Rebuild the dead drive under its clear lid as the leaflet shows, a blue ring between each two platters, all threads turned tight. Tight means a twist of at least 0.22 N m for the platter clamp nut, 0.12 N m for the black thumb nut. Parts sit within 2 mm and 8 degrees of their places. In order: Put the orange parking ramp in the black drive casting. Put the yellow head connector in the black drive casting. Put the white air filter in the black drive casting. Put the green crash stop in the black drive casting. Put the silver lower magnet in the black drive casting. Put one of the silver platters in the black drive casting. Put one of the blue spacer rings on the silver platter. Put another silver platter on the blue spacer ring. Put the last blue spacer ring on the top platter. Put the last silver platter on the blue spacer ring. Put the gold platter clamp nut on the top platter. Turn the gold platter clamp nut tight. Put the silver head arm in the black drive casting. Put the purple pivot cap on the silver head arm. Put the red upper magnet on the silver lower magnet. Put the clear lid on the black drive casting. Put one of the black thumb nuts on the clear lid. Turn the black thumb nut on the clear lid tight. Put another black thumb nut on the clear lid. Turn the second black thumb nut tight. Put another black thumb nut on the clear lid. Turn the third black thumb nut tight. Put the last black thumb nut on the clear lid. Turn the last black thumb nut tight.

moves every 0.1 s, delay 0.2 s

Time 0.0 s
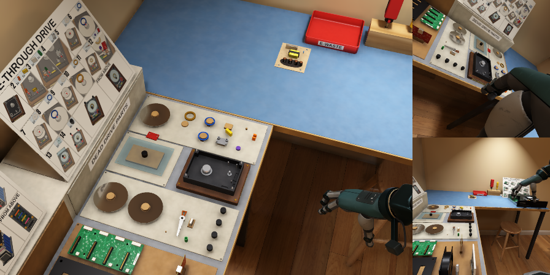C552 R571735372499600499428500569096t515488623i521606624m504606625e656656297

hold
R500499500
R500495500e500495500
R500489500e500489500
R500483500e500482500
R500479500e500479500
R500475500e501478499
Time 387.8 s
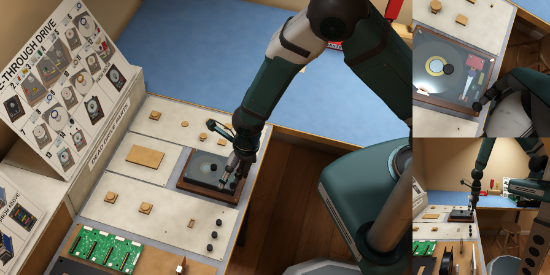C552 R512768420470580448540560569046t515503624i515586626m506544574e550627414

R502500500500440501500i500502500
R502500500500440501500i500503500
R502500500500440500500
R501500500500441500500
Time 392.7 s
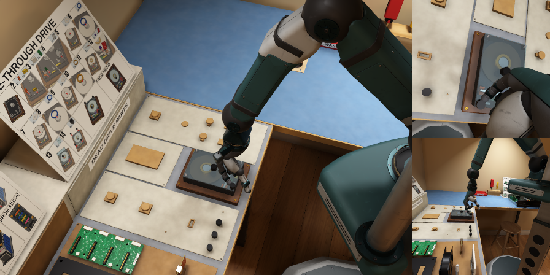C552 R515768418525580446465560572049t515503624i515591625m506544574e549628414

R497500499500560500500i500490501
R496500500500560500500
R496500500500560499500
R496500501500560499500i500489501
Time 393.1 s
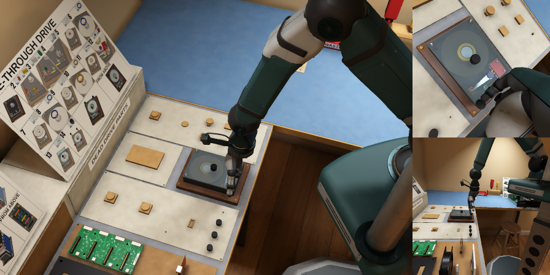C552 R511768419476580445530560574049t515503624i515591625m506544574e550627413

R496500502500560500500
R496500504500561500500
R497500504500557500500i499488500
R501500502500537500500
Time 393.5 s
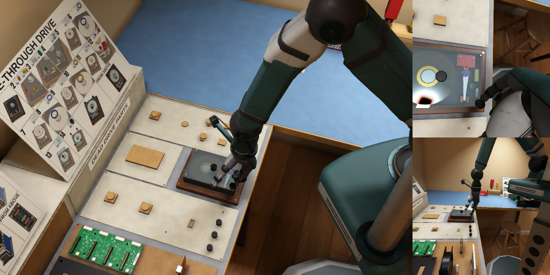C552 R509768421443580480575560526049t515503624i515591625m506544574e549627410

R505500500
R505499499500503501500
hold
Ri501497500
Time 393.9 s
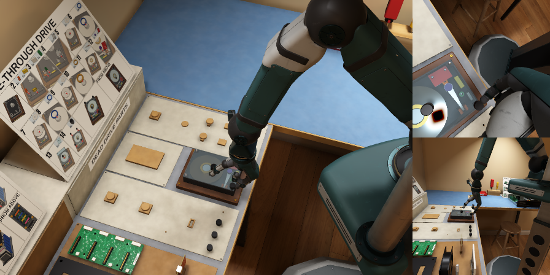C552 R510768423440580506580560492046t515503624i514585625m506544574e549626409

Ri501499500
R499499500500500500500t500501499i501503500
R499492500500499500500t501508493i501505500
R500487501500496501500t501512484i501505500
R502490502501485502500t500510484
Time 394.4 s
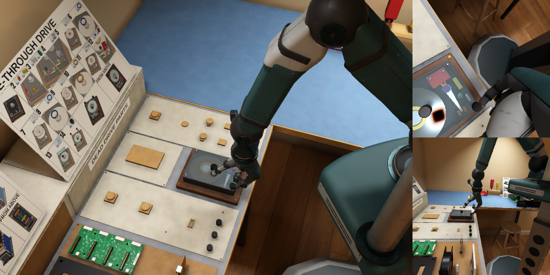C552 R510767423440580506579560492045t516504624i515586625m506544574e550626409

R502497503502473504500t500508489
R501502504503465505500t501510495
R502503504505462505500t501507498
R502503504506460505500
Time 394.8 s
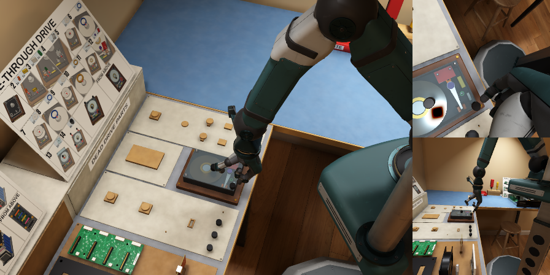C552 R510764423437577491576563514033t516518607i516590625m506544574e553623410

R501503504507460505500t499500500
R499503504508460505500
R499502503509460504500t500499500
R500502502510459503500
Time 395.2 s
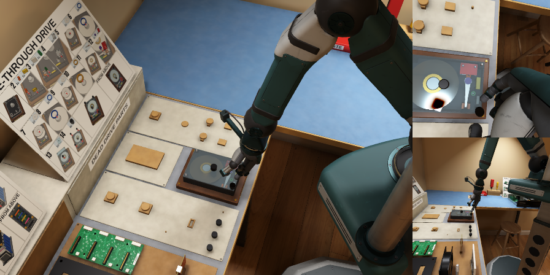C552 R511765424445575464551565556028t517523606i516590625m506544574e553624414

R500502502511459503500t500497500i500496500
R499502502512459502500t500504499i501484500m500500498
R499502501513459502500t500501500i499495491m500500501
R498502500514458501500i500494482m500500501
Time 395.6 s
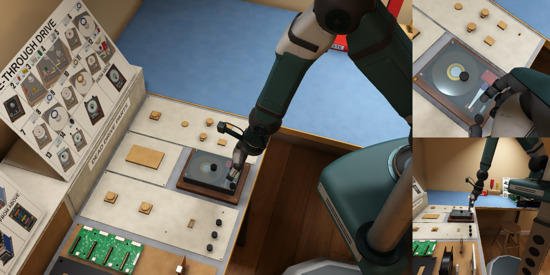C552 R511767424467580450507555583029t517522606i516587625m506544574e553625416

R498502499515458501500t500498501i500499484
R498501498516458501500i501494491
R499502497517457500500t500499500i501491498
R499502497518457500500t501503500i501494500
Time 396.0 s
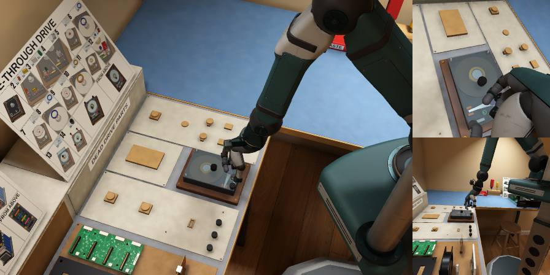C552 R512768425495589456456538581022t517523606i516577609m506544574e552626416

R499502497519457500500i501495500
R500502496519457499500t500503500i500496500
R501503495520457499500i500497500
R502503495521457499500t500502500
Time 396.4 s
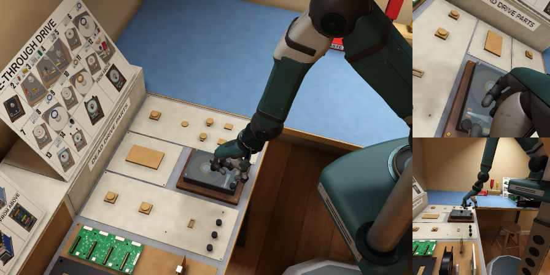C552 R512769425515598484415521548016t517525607i517569608m506544574e551626414

R502503495522458499500t500504498i501493497m500500498
R502503496521461499500t500501500i500500499m499500500
R503505496520466500500i500501500
R502511497514477500500m500500501
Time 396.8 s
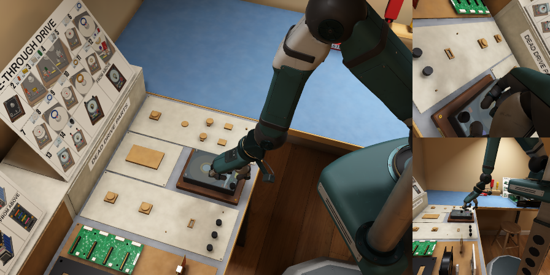C552 R513770425514596524401516496010t517529606i518564607m506544573e549628412

R501516498507488500500
R500518500503495500500
R500516500
R501510500500500500500
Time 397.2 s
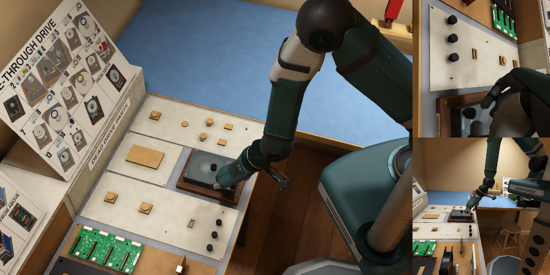C552 R513775425505590543406519471012t517528607i518566607m506544574e544633412

hold
R500500500
hold
Rt500505500i500495501
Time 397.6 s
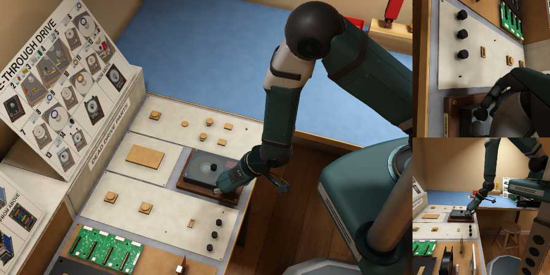C552 R513778425505590543406519471012t517528607i518566607m506544574e542636412

hold
Rt501504500i501495500
Rt501502500i501494500
Rt500497500i501494500
Rt500504497i501493496m500500499
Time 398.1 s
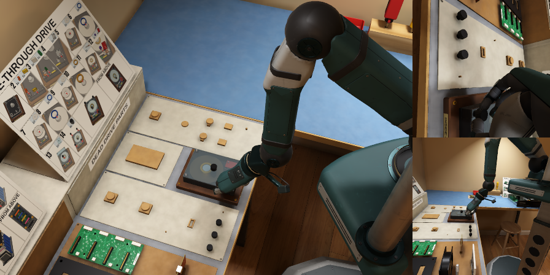C552 R513778425505590543406519471006t517532607i518562608m506544574e542636412

Rt501513493i502488491m500500497
Rt502519489i504483487
R501500500499502500500t502517490i504484489m500500497
R501499500492512498500t502518490i504482489m500500497
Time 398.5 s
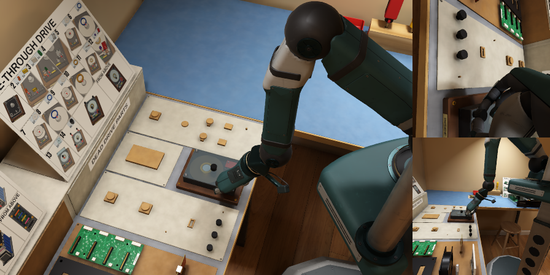C552 R513778425505590543406519471003t518533606i518559607m506544572e542636412

R501499500485523497500m500500497
R501499501482530497500t502518490m500500497
R501499501482532499500i504482490m500500497
R501499501483533501500
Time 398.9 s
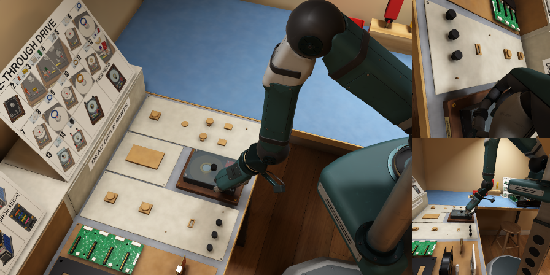C552 R513779424515595528402518489002t517534606i518558607m506544569e543635413

R501499501484533503500m500500497
R501500501486532504500
R502500501486532505500
R502500500487531506500t505519488m500501498
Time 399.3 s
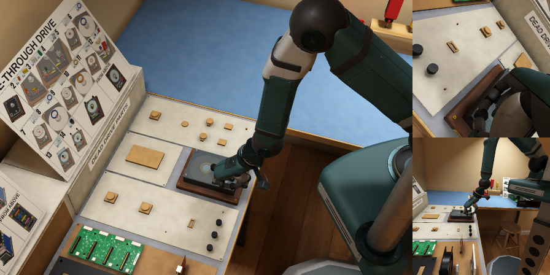C552 R514779423518598497406518530002t516534606i518558607m506544565e544634416

R502500500488529507500
R502500500489526508500
R502500500491524509500
R502500500492521509500
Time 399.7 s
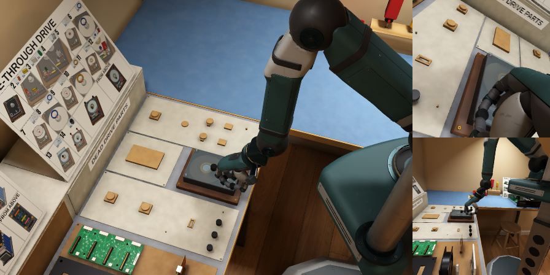C552 R513779423503597474425519563002t516534606i518558607m506545563e544636418

R502500500493518509500
R502500500494515508500
R501500500495511506500
hold
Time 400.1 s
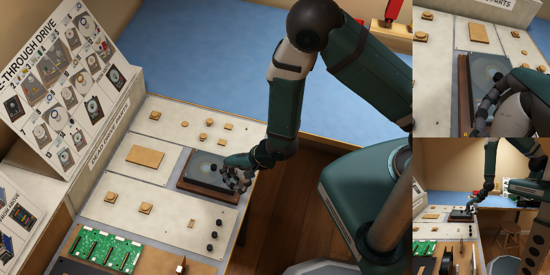C552 R513779422482592466443519580002t516534606i518558607m506545563e543638419

R501500500499502501500
hold
hold
Rt504515493i503487493
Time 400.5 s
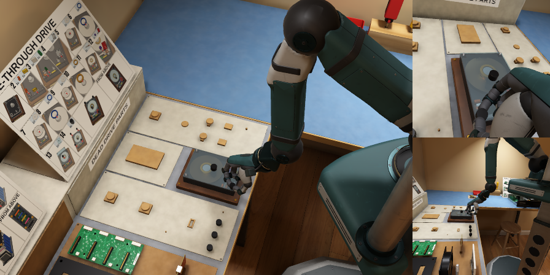C552 R513779422476590464448519583002t516534606i518558607m506545563e542639419

Rt502505498i501495498
Rt500499500i500501500
R501500499t500497500i500503500
Rt500495500i500504500
Rt501493500i499507500m500499505
Rt501496500i499507500m500498507
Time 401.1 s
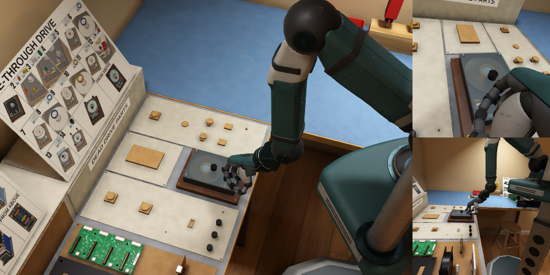C552 R513779422476590464448519583008t516531607i518561608m506545563e542639419

Ri499504500m500498508
R500500500501498499500m500500506
R499500500506487494500t501501499m500501504
R498499500511475489500
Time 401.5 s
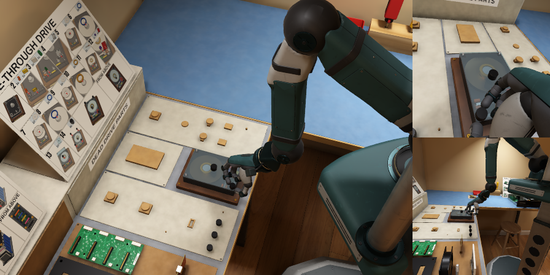C552 R513779422476590464448519583013t516526607i517567608m506543572e542639419

R498499500514468486500
R498499500514466486500m500500501
R499499500514466489500i500499500
R498499499514466492500
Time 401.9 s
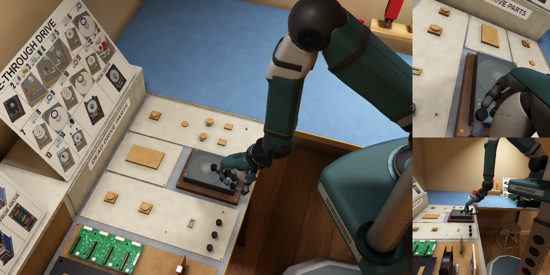C552 R514779423505597477421518559013t517527606i517567608m506544574e544635417

R499499499515466494500
R499500499515465495500
R499500499517465497500
R499500498518465500500
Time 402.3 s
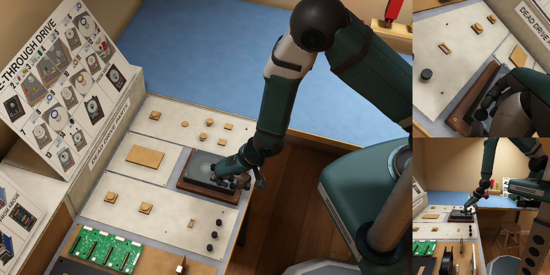C552 R514779424520598505404518520013t517527606i517566608m506544574e544634415

R500499498519465502500
R501500499519468502500
R501500499513479501500
hold
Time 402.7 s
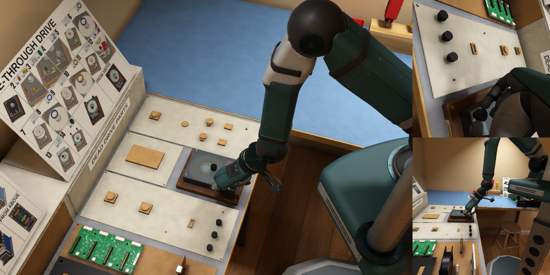C552 R513778425508592538404518477013t517527606i517566608m506544574e542635413

hold
hold
Rt500504500i500495500
hold
Rt500504500i500495500
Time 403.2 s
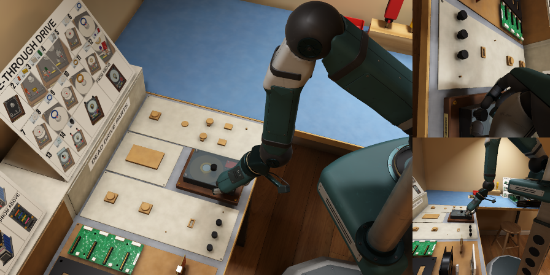C552 R513778425505590543406519471012t517528606i517565608m506544574e542636412

Ri500495500
Rt500502500i500495500
Rt500499500i500499499
Rt501505497i502493495m500500499
Rt502513493i503487491m500500497
Rt502518490i504482488
Ri503483490m500500497
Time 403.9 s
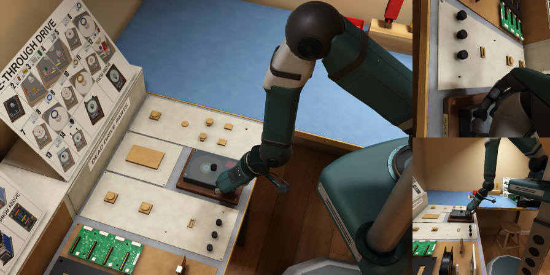C552 R513778425505590543406519471004t518533605i519559607m507544574e542636412

R500499500496506499500t502518491i503482490m500500497
R500499501489518498500m500500497
R500499501487521497500t502518490i504482489m500500497
R501499501492513498500m500500497
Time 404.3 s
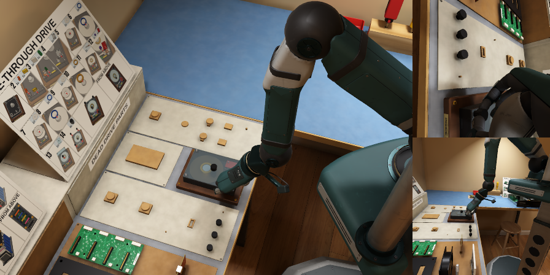C552 R513778425508592539405519476002t518534606i518558607m507544569e543635413

hold
Rm500500497
hold
hold
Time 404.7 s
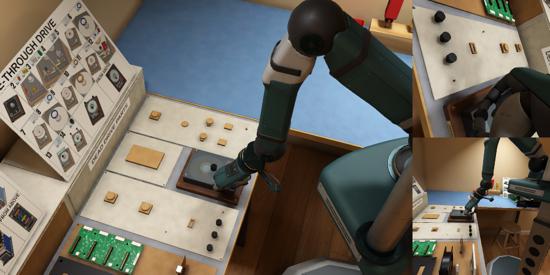C552 R513778424515595528402519489002t516534606i518558607m507544566e543635413

R500500501497506500500t504518488m500501498
R501500501494512500500
R501500501493514499500
R501500501493513499500
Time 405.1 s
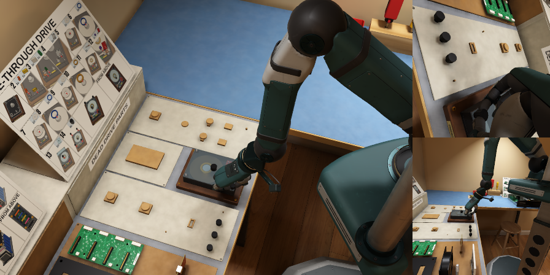C552 R513779424517596524402519494002t516534606i518558607m507544563e543635413

R501499501494512500500
R501499501495512501500
R501500501495512501500
R501500501495512500500t506518488i504483490
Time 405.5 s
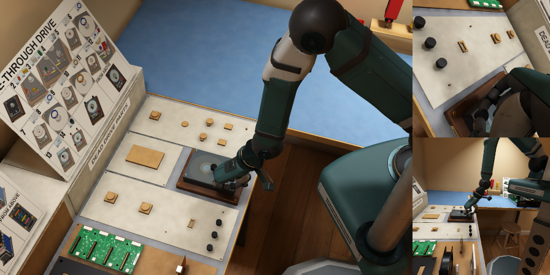C552 R514779424520597512402519510002t515534606i518558607m507545563e544634414

R501500502495511500500
R501500502495512501500
R501499502495512501500
R501499501495512501500
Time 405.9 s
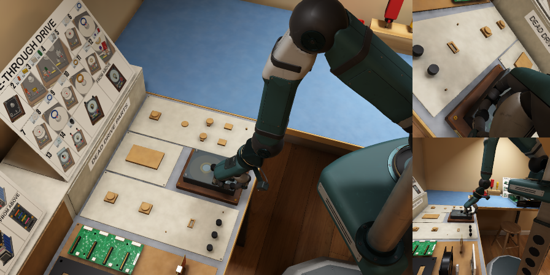C552 R514779423520598502405519524002t518534606i519558607m507545563e544634415

R501499501495512502500
R502499501495512502500
R502500501495512502500
R502500501495512502500
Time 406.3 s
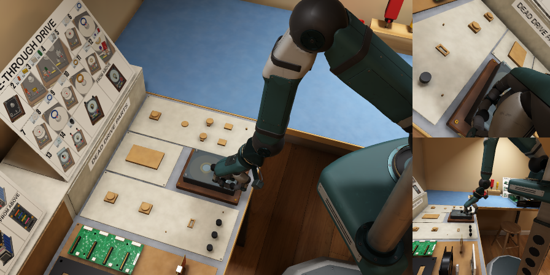C552 R514779423517598491409519538002t519534606i519558607m507545563e544635416

R502499501495512502500i503484492
R502499501495512502500
R502500501495512503500
R502500501495512503500
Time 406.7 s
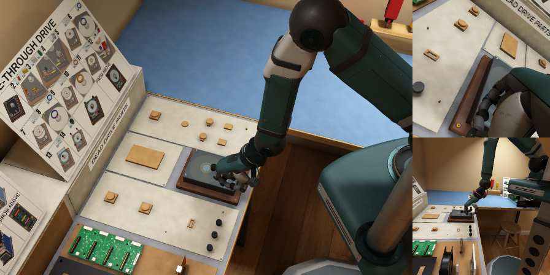C552 R514779423512598483416519551002t519534606i519558607m507545563e544635417

R502500501495512503500
R502500501495512504500
R502500500495512504500
R502500500495512504500t503519487
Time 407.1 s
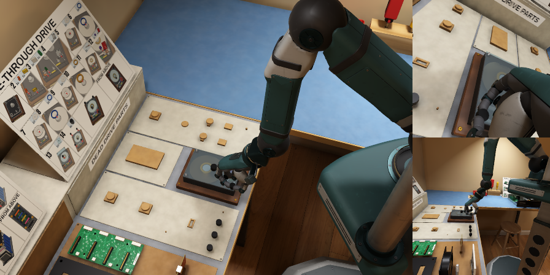C552 R513779423504597475424519562002t518534606i519558607m507545563e544636417

R502500500495512504500
R501500500495512505500
R501500500495512505500
R501500500495512505500
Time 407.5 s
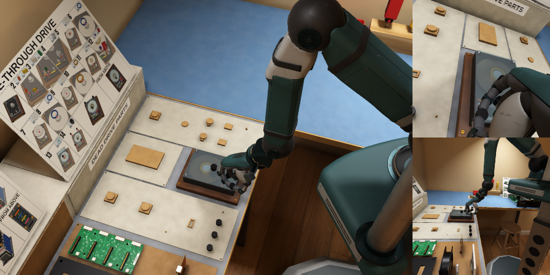C552 R513779422493595469434519573002t518534606i519558607m507545563e544637418

R501500500495512506500
R501500500495511506500
R501500500496508504500
hold
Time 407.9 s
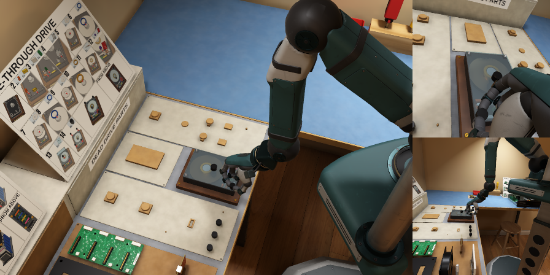C552 R513779422480592465444518581002t516534606i519558608m507545563e543639419

hold
Rt504515491i502487493
Rt501505497i500495498
Rt500499500i500501500
Rt500497500i500503500
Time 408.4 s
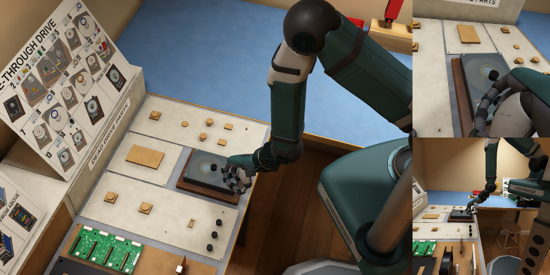C552 R513779422476590464448519583003t516534607i518558608m507545563e542639419

Rt500495500i500505500
R500500499500500500500t500493499i499508499m500499505
R500500499m500498507
Rt501499500i499503500m500499509
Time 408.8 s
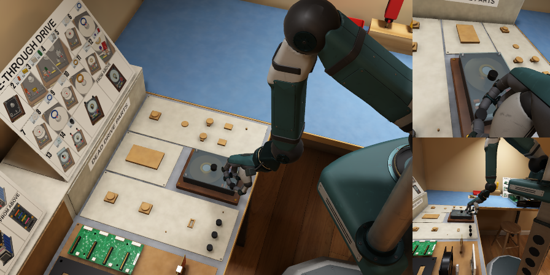C552 R513779422476590464448519583009t516529607i518562608m507545563e542639419

R500500500501498499500t501501500
R499500500506487494500m500501504
R499499500511475489500i500499500
R499499500513468486500
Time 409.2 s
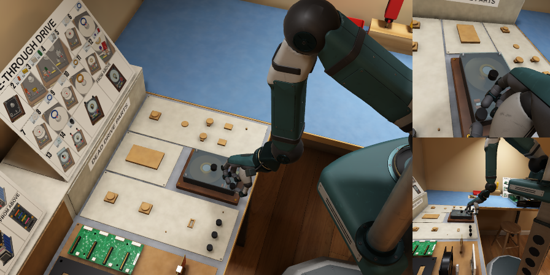C552 R513779422478591465446519582014t517527607i517567608m507543572e543638419

R498499500513466486500
R498499500514466489500
R498499499515465492500
R499499499515465494500
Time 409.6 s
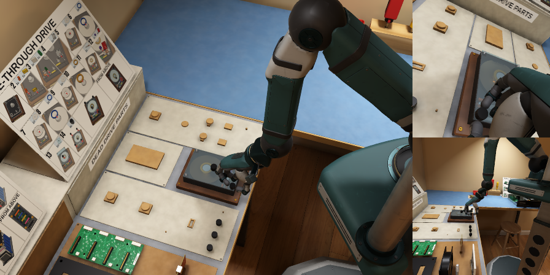C552 R514779423509598480419519555013t517527606i517566608m507544574e544635417

R499500499515466495500
R499500499517465498500
R500500498518465500500m500500501
R501499498519465501500
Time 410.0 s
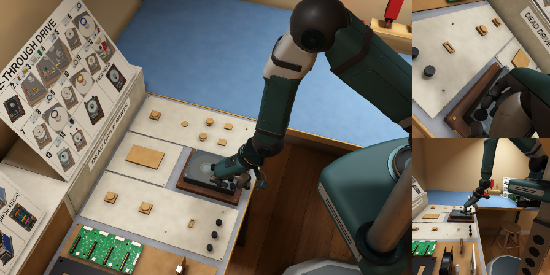C552 R514779424520598509403518514013t517527606i517566608m507544574e544634414

R500500499519468502500
R500500499513480501500
R500500500505492501500
hold
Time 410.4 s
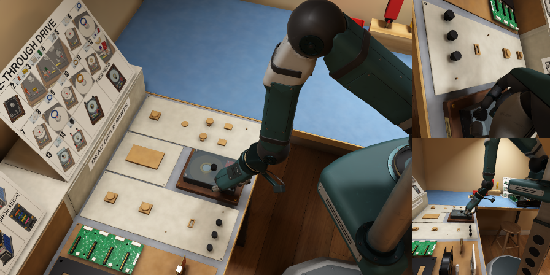C552 R513778425506591541406519473013t517527606i517566608m507544574e542636412

R500500500500500500500
Rt500505500i500495500
hold
Ri500495500
